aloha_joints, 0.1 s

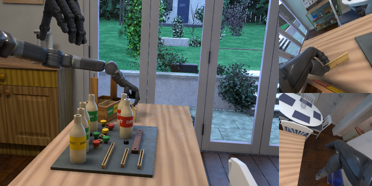R joints 115 38 -81 70 -109 94 -132, 595 -287 461, 0 0 -100, 94 -34 0, 96, tips 15 -12 123, 21 106 124, 4 106 125, -13 107 122, -28 104 102. L joints 51 62 -48 53 74 -45 12, 552 607 74, 7 -14 -99, -91 -42 0, 8, tips 15 -36 124, 23 -59 126, 7 -58 126, -10 -40 66, -21 -39 59. Torso joints 323. Base. Camera 898 -899 494, -19 96 -23, 98 21 4
[0.888, 1.083, -0.836, 0.920, 1.293, -0.790, 0.215, 0.08, 0.015, -0.036, 0.124, 0.023, -0.059, 0.126, 0.007, -0.058, 0.126, -0.010, -0.040, 0.066, -0.021, -0.039, 0.059, 1.999, 0.661, -1.422, 1.224, -1.909, 1.643, -2.308, 1.00, 0.015, -0.012, 0.123, 0.021, 0.106, 0.124, 0.004, 0.106, 0.125, -0.013, 0.107, 0.122, -0.028, 0.104, 0.102, 0.323, 0.000, 0.000, 0.000]

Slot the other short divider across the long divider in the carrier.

[0.888, 1.083, -0.836, 0.920, 1.292, -0.790, 0.216, 0.00, 0.015, -0.041, 0.124, 0.024, -0.053, 0.126, 0.006, -0.052, 0.126, -0.010, -0.041, 0.066, -0.021, -0.039, 0.059, 1.999, 0.661, -1.422, 1.224, -1.909, 1.643, -2.308, 1.00, 0.015, -0.012, 0.123, 0.021, 0.106, 0.124, 0.004, 0.106, 0.125, -0.013, 0.107, 0.122, -0.028, 0.104, 0.102, 0.323, 0.000, 0.000, 0.000]
